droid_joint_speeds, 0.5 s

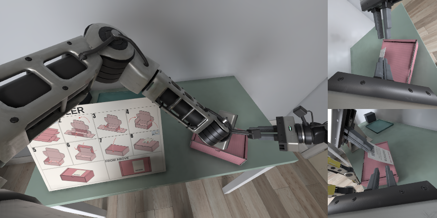R joints 30 53 -45 72 -56 64 -95, 460 -251 113, 15 84 -53, 98 -18 0, 18. L joints 86 -6 -125 89 24 -44 32, 444 -161 134, 55 -48 -68, -73 13 -67, 0. Torso joints 480. Base. Head 12 50. Camera 115 16 589, 63 13 -77, 21 -98 0

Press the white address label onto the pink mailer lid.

[0.06, -0.16, -0.07, -0.03, -0.10, -0.08, 0.07, 0.84, -0.45, 0.02, -0.04, -0.02, -0.72, -0.40, 0.14, 1.00, 0.006, 0.000, 0.000, 0.000, 0.00, 0.00]
